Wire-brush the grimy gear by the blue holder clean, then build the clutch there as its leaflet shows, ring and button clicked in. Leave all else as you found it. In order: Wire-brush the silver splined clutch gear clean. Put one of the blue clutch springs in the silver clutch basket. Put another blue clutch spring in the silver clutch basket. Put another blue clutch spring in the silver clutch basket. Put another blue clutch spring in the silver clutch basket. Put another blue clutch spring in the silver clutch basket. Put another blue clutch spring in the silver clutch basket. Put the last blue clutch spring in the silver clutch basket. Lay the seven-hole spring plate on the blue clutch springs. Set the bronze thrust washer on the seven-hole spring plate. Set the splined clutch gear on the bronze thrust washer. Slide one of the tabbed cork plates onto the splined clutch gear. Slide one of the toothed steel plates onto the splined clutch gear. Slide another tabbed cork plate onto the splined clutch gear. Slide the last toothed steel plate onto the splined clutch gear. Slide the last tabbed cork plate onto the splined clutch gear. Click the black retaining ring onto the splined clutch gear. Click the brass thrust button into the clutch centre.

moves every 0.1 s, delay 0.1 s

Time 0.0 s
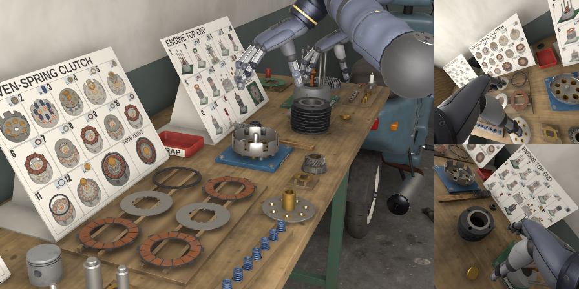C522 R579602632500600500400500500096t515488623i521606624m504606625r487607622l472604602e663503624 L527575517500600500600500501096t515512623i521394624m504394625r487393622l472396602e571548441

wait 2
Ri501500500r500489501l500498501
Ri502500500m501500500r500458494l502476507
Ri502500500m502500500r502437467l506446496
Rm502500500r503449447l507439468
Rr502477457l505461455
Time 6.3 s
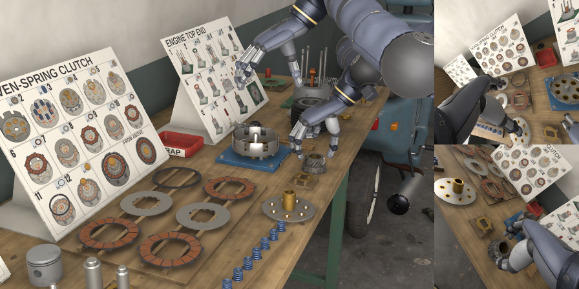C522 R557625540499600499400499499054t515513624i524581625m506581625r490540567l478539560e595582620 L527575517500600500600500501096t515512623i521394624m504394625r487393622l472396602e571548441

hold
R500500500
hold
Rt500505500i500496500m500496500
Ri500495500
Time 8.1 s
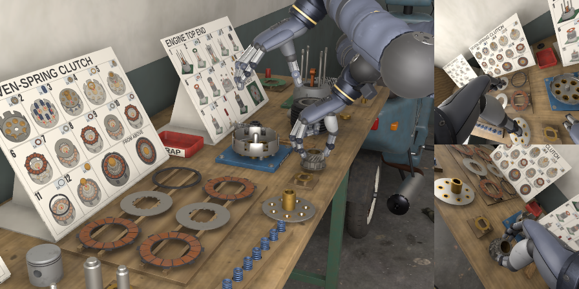C522 R556620542499600499400499499039t515520624i524572625m506574625r490540561l479540555e596577623 L527575517500600500600500501096t515512623i521394624m504394625r487393622l472396602e571548441

R486472534t502528492r500501497l500500498
R483475539
R481479542501501499500
R479483543r500501498l500501499
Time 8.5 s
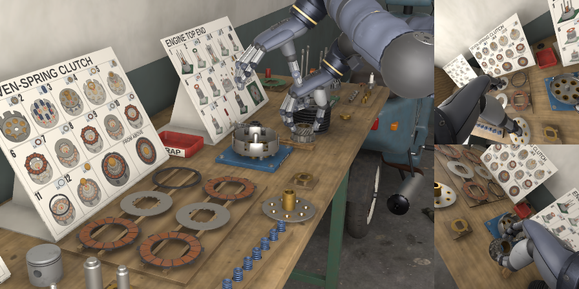C522 R550609557500600499400500500039t515520624i524572625m506574625r490541558l479540553e607570633 L527575517500600500600500501096t515512623i521394624m504394625r487393622l472396602e571548441

R476488542
R475493542
R472500541r499501499l500501499
R470506537
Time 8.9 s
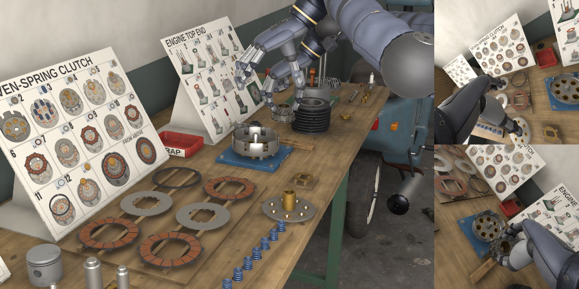C522 R539605576501600500400501500039t515520624i524572625m506574625r490542556l478541552e615568639 L527575517500600500600500501096t515512623i521394624m504394625r487393622l472396602e571548441

R471512530e502500501
R474517522e498501499
R482518513
R490516506
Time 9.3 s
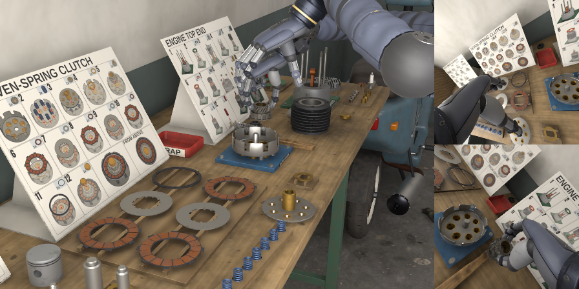C522 R527611589501600500400501500039t515520624i524572625m506574625r490542556l478542551e615569638 L527575517500600500600500501096t515512623i521394624m504394625r487393622l472396602e571548441

R496509501
hold
hold
hold
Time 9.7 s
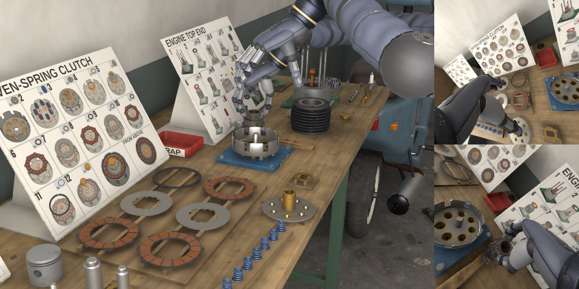C522 R525615590500600500400500500039t515520624i524572625m506574625r490542556l478542551e614570638 L527575517500600500600500501096t515512623i521394624m504394625r487393622l472396602e571548441

R500499500
hold
R506502496
R516507490
R510509494
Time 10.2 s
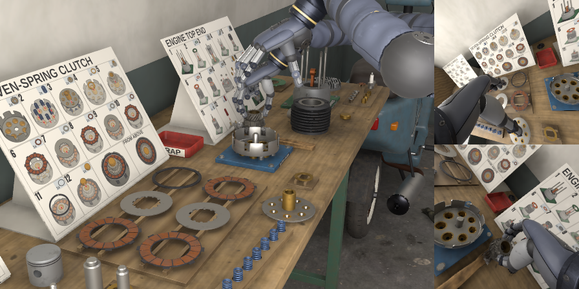C522 R527616589500600500400500500039t515520624i524572625m506574625r490542556l478542551e616570638 L527575517500600500600500501096t515512623i521394624m504394625r487393622l472396602e571548441

R489504507
R472502517
R466503520
hold
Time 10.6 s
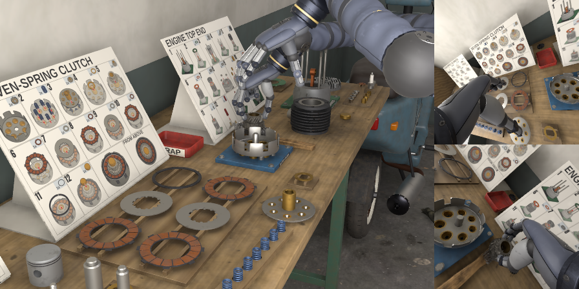C522 R521617592500600500400500500039t515519624i524572625m506574625r490542556l478542551e612571636 L527575517500600500600500501096t515512623i521394624m504394625r487393622l472396602e571548441

R509503495
R528503484
R535503480
R520503489
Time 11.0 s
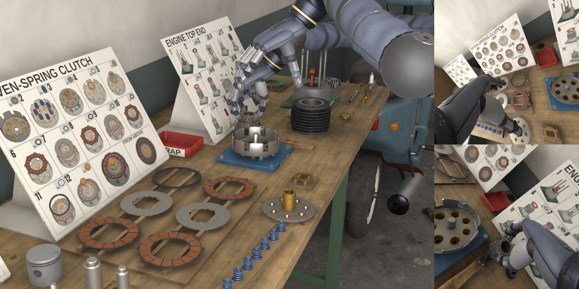C522 R525617590499600500400499500039t514520624i524572625m506574625r490542556l478542551e615571638 L527575517500600500600500501096t515512623i521394624m504394625r487393622l472396602e571548441

R493503505
R474503515
R467504520
R482504512
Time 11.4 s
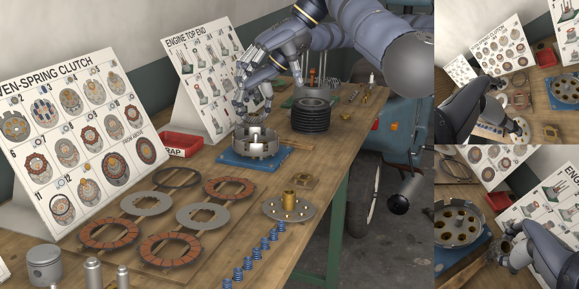C522 R521617592500600500400500500039t515519624i524572625m506574625r490542556l478542551e612572636 L527575517500600500600500501096t515512623i521394624m504394625r487393622l472396602e571548441

R509503496
R527503485
R534503480
R520503488t504528493m499486496r500501500
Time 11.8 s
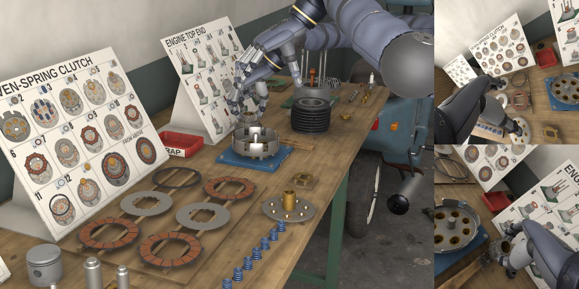C522 R525617590499600500400499500039t514520624i524572625m506574625r490542556l478542551e615571638 L527575517500600500600500501096t515512623i521394624m504394625r487393622l472396602e571548441

R493503504
R474503515
R467503520
R482504512
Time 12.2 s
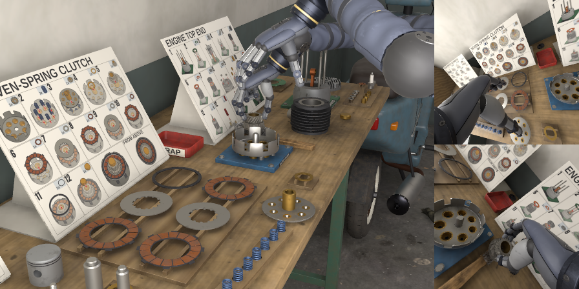C522 R521617592500600500400500500039t516519624i524572625m505573625r490543556l478542551e612572636 L527575517500600500600500501096t515512623i521394624m504394625r487393622l472396602e571548441

R509503496
R528503484
R534503480
hold
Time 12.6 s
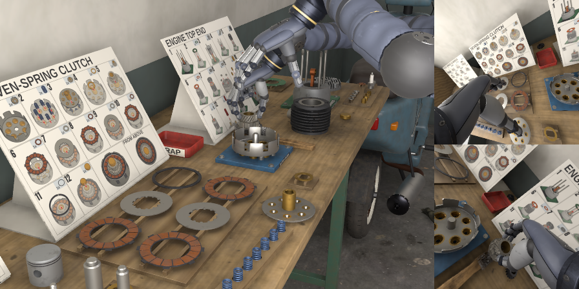C522 R525617589500600500400500500038t515519624i524572625m505573625r490543556l478542551e615572638 L527575517500600500600500501096t515512623i521394624m504394625r487393622l472396602e571548441

R493503504
R474503515
R467503520t501529492m500488496
hold
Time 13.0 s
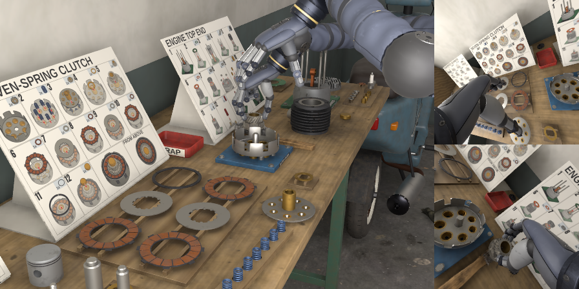C522 R521617592500600500400500500039t516519624i524572625m505573625r490543556l478542551e612573636 L527575517500600500600500501096t515512623i521394624m504394625r487393622l472396602e571548441

R509503496
R528503484
R534503480
hold
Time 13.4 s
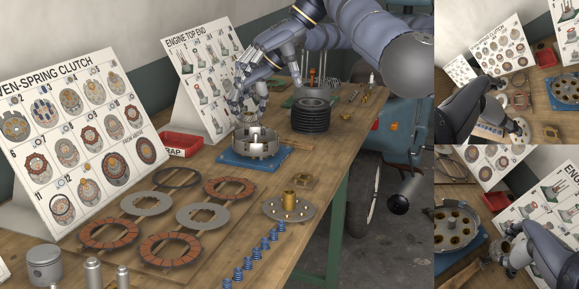C522 R525617590500600500400500500038t514520624i524572625m505573625r490543556l478542551e615573638 L527575517500600500600500501096t515512623i521394624m504394625r487393622l472396602e571548441

R493503505
R474503516
R467503520
R482503511
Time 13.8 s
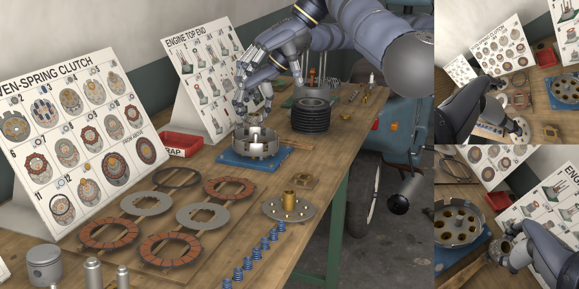C522 R521617592500600500400500500039t514519624i524572625m505573625r490543556l478542551e612573636 L527575517500600500600500501096t515512623i521394624m504394625r487393622l472396602e571548441

R509503496
R527503484
R534502480
R520502488
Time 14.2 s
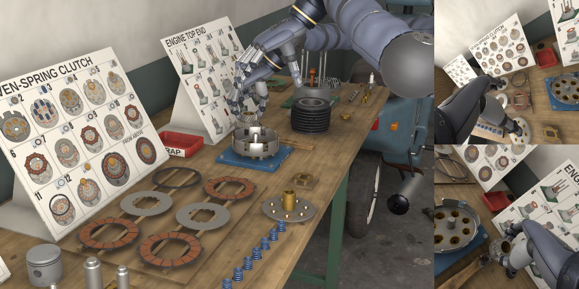C522 R525617590500600500400500500038t514520624i524572625m505574625r490543556l478542551e616573638 L527575517500600500600500501096t515512623i521394624m504394625r487393622l472396602e571548441

R492503504
R474503516
R468503520
hold
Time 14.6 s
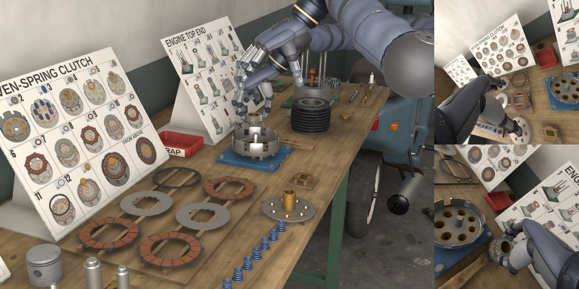C522 R521617592500600500400500500039t514519624i524572625m505573625r490543556l478542551e612574636 L527575517500600500600500501096t515512623i521394624m504394625r487393622l472396602e571548441

R508503496
R527503485
R534503480
R520503488
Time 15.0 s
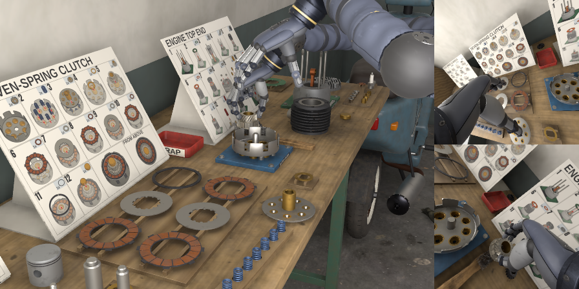C522 R525617590500600500400500500038t513520624i524572625m505574625r490543556l478542551e616574638 L527575517500600500600500501096t515512623i521394624m504394625r487393622l472396602e571548441

R493503504
R474503516
R467503520
R482503511
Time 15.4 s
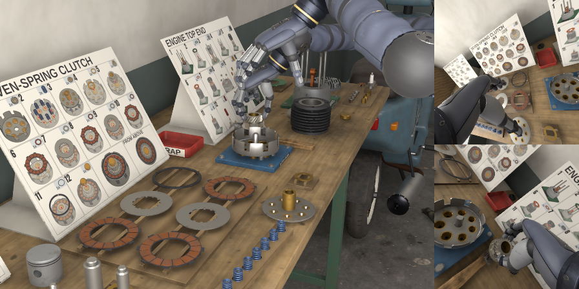C522 R521617592500600500400500500039t514519624i524572625m505573625r490543556l478542551e612574636 L527575517500600500600500501096t515512623i521394624m504394625r487393622l472396602e571548441

R509503495
R527503485
R534503481
R520503489
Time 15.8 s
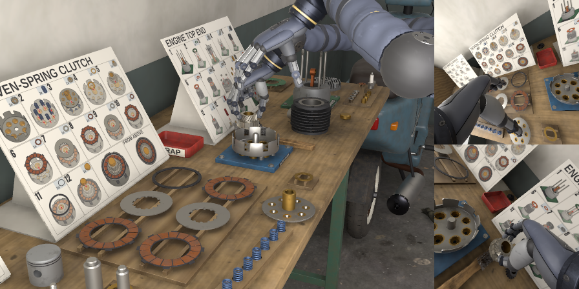C522 R525617590500600500400500500038t513520624i524572625m505574625r490543556l478542551e616574638 L527575517500600500600500501096t515512623i521394624m504394625r487393622l472396602e571548441

R493503504t505528492m501486496
R474503515
R467503520
R482503512
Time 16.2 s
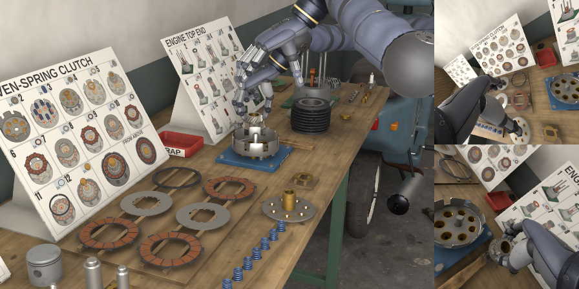C522 R521617592500600500400500500039t516519624i524572625m506573625r490543556l478542551e612575636 L527575517500600500600500501096t515512623i521394624m504394625r487393622l472396602e571548441

R509503495
R527503484
R533502480
hold
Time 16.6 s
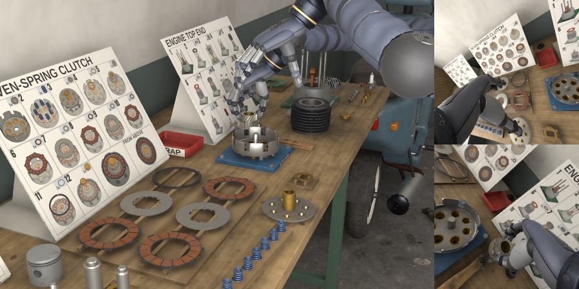C522 R525617589500600500400500500039t516519624i524572625m506573625r490543556l478542551e615575638 L527575517500600500600500501096t515512623i521394624m504394625r487393622l472396602e571548441

R493503504
R474503516
R467503520t501529492m499487496
R482503512
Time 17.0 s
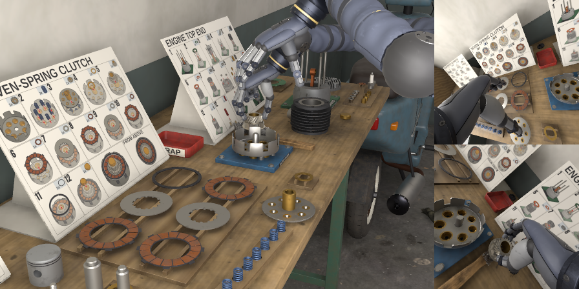C522 R521617592500600500400500500039t516519624i524572625m506573625r490543556l478542551e612575635 L527575517500600500600500501096t515512623i521394624m504394625r487393622l472396602e571548441

R509503495
R527502485
R534502481
R519502489
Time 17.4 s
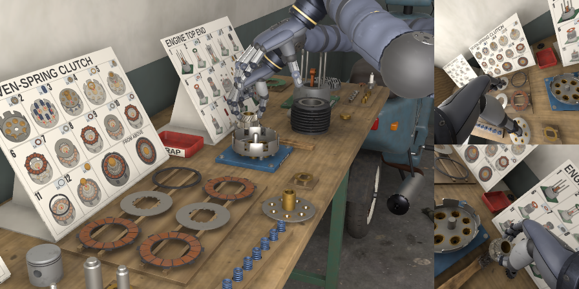C522 R525617590500600500400500500038t514520624i524572625m505573625r490543556l478542551e616575638 L527575517500600500600500501096t515512623i521394624m504394625r487393622l472396602e571548441

R492503504
R474503515
R468503519
R483502511
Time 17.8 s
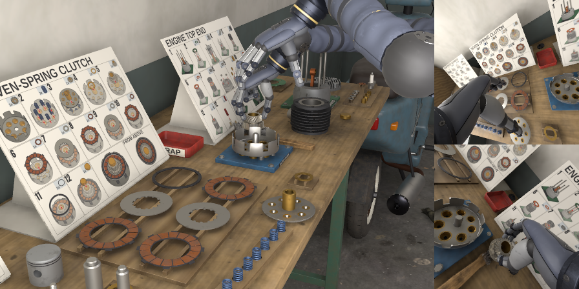C522 R521617592500600500400500500038t514519624i524572625m505573625r490543556l478542551e612576635 L527575517500600500600500501096t515512623i521394624m504394625r487393622l472396602e571548441

R510502494
R520502488
R513502492
hold
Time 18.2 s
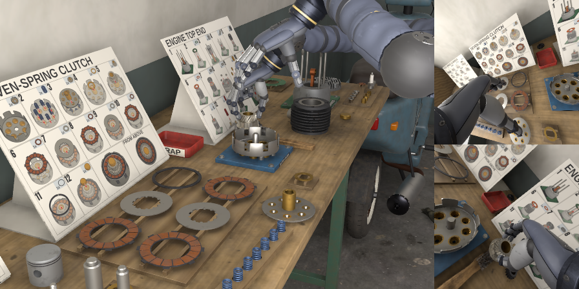C522 R523617591500600500400500500038t514520624i524572625m505573625r490543556l478542551e614576636 L527575517500600500600500501096t515512623i521394624m504394625r487393622l472396602e571548441

hold
R501503500
Li499500500m500507500r500502500
Li497500500m500533494r500520501l501508504
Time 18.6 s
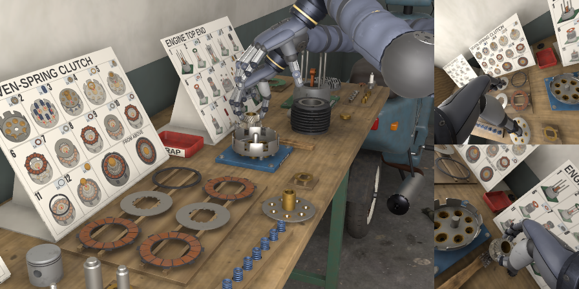C522 R523617591500600500400500500038t514520624i524572625m505573625r490543556l478542551e614576637 L527575517500600500600500501096t515512623i521394624m504395625r487394622l472396602e571548441

Li495500500m501555473r501552487l503537506
Li495500500m502551457r502562457l507561486
Lm502528461r502542447l506553460
Lr502514461l505527456
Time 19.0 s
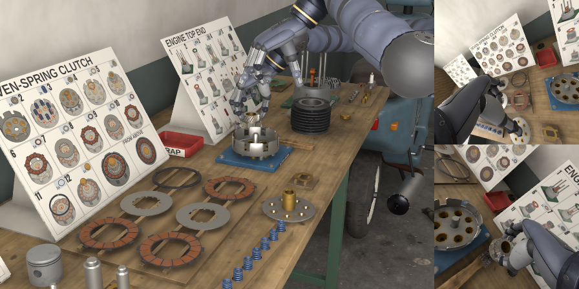C522 R523617591500600500400500500038t514520624i524572625m505573625r490543556l478542551e614576637 L527575517500600500600500501072t515512623i515395624m506455585r489459583l478457590e571548441

Lm500503492r501501487l501504474
Lm500500494r500500498l500500491
Lr500500498
R501498499 L500504495t500492502i500514502r500500497l500500496
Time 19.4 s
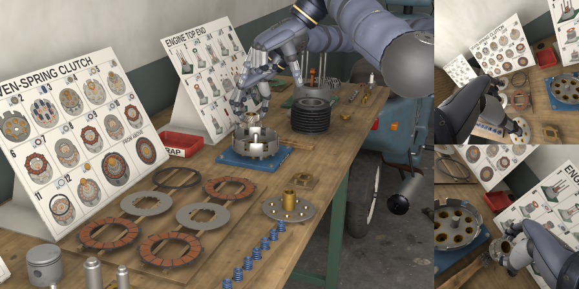C522 R523617591500600500400500500038t514520624i524572625m505573625r490543556l478542551e614576637 L527575517500600500600500501072t515512623i515395624m506456575r490460569l479462563e571548441

R501488499 L500511487t500488502i500517502
R500474499 L501519478500501500500t500488501i500515501
R500462499 L502525469t500489500i500511500
R501456499 L502529463500502500500t500491500i500511500
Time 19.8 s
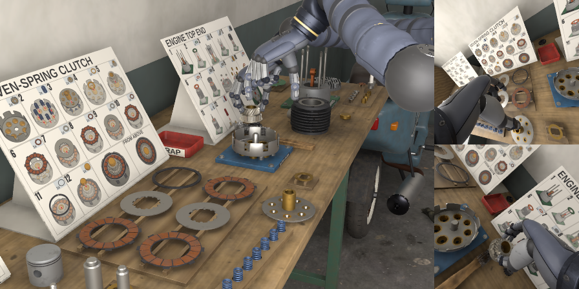C522 R523608591500600500400500500038t514520624i524572625m505573625r490543556l478542551e613573636 L527583508500600500600500500049t515498625i515413626m506456574r490460566l479461560e572554432

R500451499 L502532461500502500500t500490500i500511500
R500449500 L502534460500502500500t500490500i500511500
R500449500 L502535459500503500500t500491500i500512500e519518460
R500452500e489482495 L503535458500503499500t500491500i500511500e522516461
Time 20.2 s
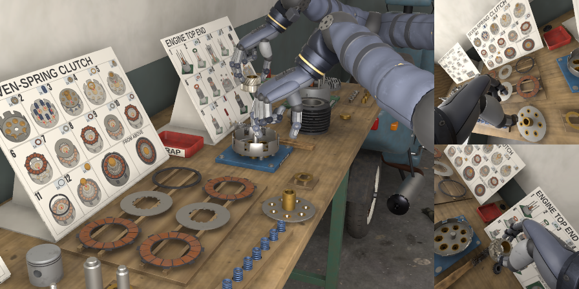C522 R523586591500600500400500500038t514520624i524572625m505573625r490543556l478542551e608567635 L528598491500600500600500496030t515487625i515428626m506456574r490460566l479461560e579563414

R501456499 L502534458500502500500t500491500i500506500e524518464
R501463499 L502533461500502500500t500490500i500504500e525516467
R500472500 L502530464500502500500t500499499i500503499e525512470
R500482501 L502525470t500490497i501513496m500500499r500499498l500499499
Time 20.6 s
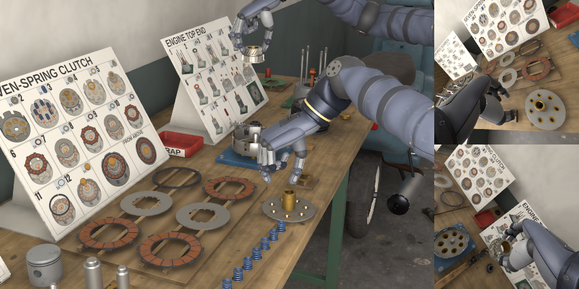C522 R523570591500600500400500500038t514520624i524572625m505573625r490543556l478542551e604561632 L529613473500600500600500492016t515477625i515435626m506456574r490460566l479461560e590570399

L501519477500501500500t500496500i499500500m500500501r500499500l500499500
R500498500 L501512486i500497501m500500501
L501505494t500501501i499495501r500500501
Lt500499500i500498500
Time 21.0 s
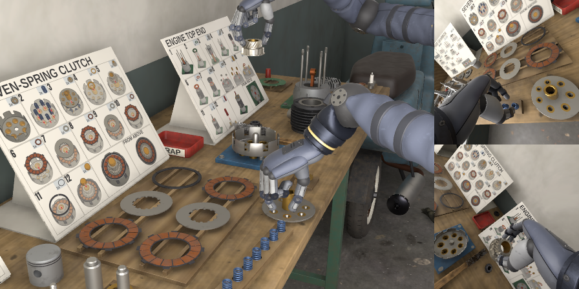C522 R523568591500600500400500500038t514520624i524572625m505573625r490543556l478542551e603560632 L529619466500600500600500491012t515473625i515436625m506456575r490459566l478460560e595572394

L500500500l500501500
hold
L500504499
L501512498
L501516498
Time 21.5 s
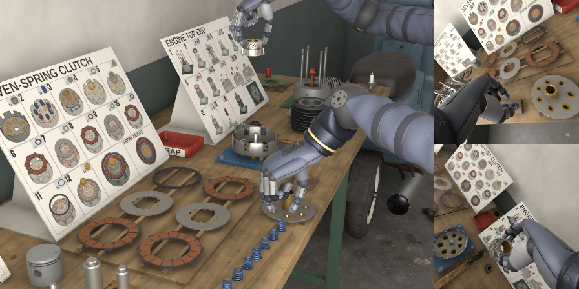C522 R523568591500600500400500500038t514520624i524572625m505573625r490543556l478542551e603560632 L529620466500600500600500491011t515472624i515436625m506456575r490460566l478461560e595573394

L500515499
L500510500
L501504500
L501501500
